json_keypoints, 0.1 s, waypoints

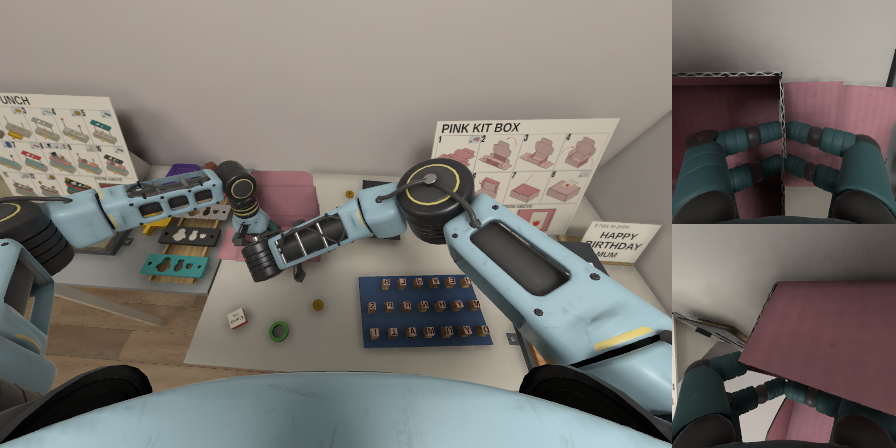R 452 38 36, 65 -43 -63, 29 90 -32, 5, tips 19 -10 109, 19 11 107, -19 7 105, -19 -4 109. L 440 213 -5, -14 0 -99, 3 100 0, 0, tips 19 7 108, 19 -7 108, -19 -7 107, -19 7 107. Base. Head 0 56. Camera 124 3 566, 56 0 -83, 0 -100 0
{"right": {"points": [374.1, 89.6, 112.0, 448.1, 27.1, 40.1, 455.3, 49.4, 32.3], "thumb": [18.6, -9.6, 109.3], "index": [18.6, 11.4, 106.8], "middle": [-18.6, 7.2, 105.2], "ring": [-18.6, -4.1, 109.2]}, "left": {"points": [456.2, 212.4, 114.2, 440.2, 222.6, -4.7, 439.5, 202.6, -4.7], "thumb": [18.6, 7.1, 107.9], "index": [18.6, -6.9, 107.6], "middle": [-18.6, -7.3, 107.1], "ring": [-18.6, 6.5, 107.1]}, "base": [0.0, 0.0, 0.000], "head": [-0.001, 0.976]}

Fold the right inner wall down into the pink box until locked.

{"right": {"points": [366.8, 87.7, 105.1, 449.4, 28.1, 40.9, 455.2, 46.2, 34.6], "thumb": [18.6, -5.3, 106.5], "index": [18.6, 10.4, 105.8], "middle": [-18.6, 1.6, 104.5], "ring": [-18.6, 1.3, 105.0]}, "left": {"points": [456.7, 212.8, 111.5, 439.9, 223.2, -7.3, 439.2, 203.2, -7.2], "thumb": [18.6, 4.8, 106.4], "index": [18.6, -3.5, 105.7], "middle": [-18.6, -4.6, 106.4], "ring": [-18.6, 5.0, 106.6]}, "base": [0.4, -0.3, 0.000], "head": [-0.001, 0.974]}
